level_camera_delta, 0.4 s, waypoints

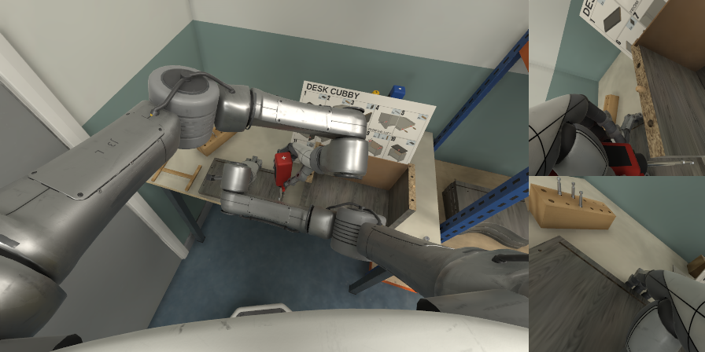R -67 768 478, -1 100 -3, 26 3 96, 104, tips 6 -37 116, 25 137 117, 7 136 118, -11 136 115. L 61 587 398, -51 85 -11, 20 -1 -98, 36, tips 14 -22 134, 26 -73 135, 6 -75 135, -10 -76 131. Base. Head -5 56. Camera 1574, 0 83 56, 100 0 0

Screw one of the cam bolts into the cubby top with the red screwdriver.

R500502500501500500500t497507504i500499501m500498501r500499501 L499493501500500500485t499459486i497523492m500512495r500505499
